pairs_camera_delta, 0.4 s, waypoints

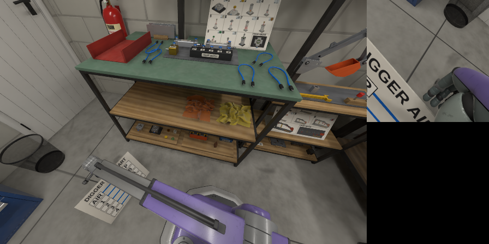R -536 372 833, 32 70 64, -89 -2 46, 45, tips 15 18 122, 21 77 123, 4 78 123, -12 78 119, -28 80 107. Base. Head 20 50. Camera 1149, 0 -64 -77

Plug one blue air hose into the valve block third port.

position x=-15 y=-91 z=-101 thumb thumb_x=+0 thumb_y=-1 thumb_z=+0 index index_x=-1 index_y=+1 index_z=+0 middle middle_x=+0 middle_y=+0 middle_z=+0 ring ring_x=+0 ring_y=+0 ring_z=+0 little little_x=+0 little_y=+0 little_z=+0
